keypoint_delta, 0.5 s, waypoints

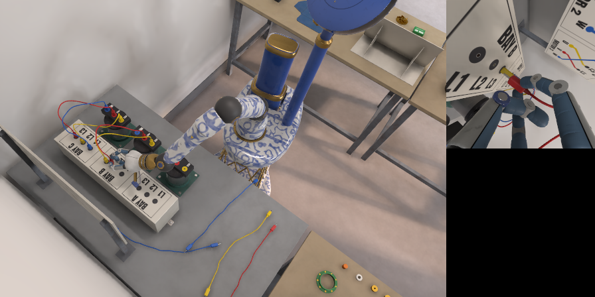R -348 1289 628, -90 41 18, -40 -91 8, 20, tips 0 28 100, 12 1 142, -13 2 145. Base. Camera 1488, 7 87 48, 100 -8 0

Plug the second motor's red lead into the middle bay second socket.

R500518499493487500505515498t500500500i486499493m514499494 B500500500
